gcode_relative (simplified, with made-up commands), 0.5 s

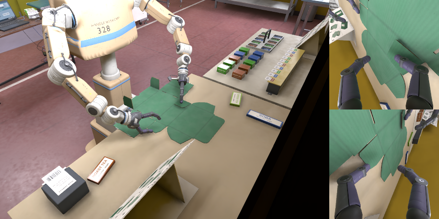R 547 -197 48, 42 73 -53, 26 46 85, 66, tips 0 -42 146, 0 40 147. L 535 56 46, 42 -66 -62, -33 53 -78, 57, tips 0 33 145, 0 -41 147. Base. Camera 1100 -811 831, -48 60 -64, 79 62 -1

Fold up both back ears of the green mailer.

T1 G91 G1 X-0.8 Y-6.4 Z-0.8 A-0.1 B0.0 C0.2 S65.4
T1 M100 (thumb) 0.0 -0.2 -0.1
T2 G91 G1 X0.3 Y-0.2 Z-0.2 A0.0 B0.0 C0.0 S78.8
T2 M100 (thumb) 0.0 10.0 -0.8
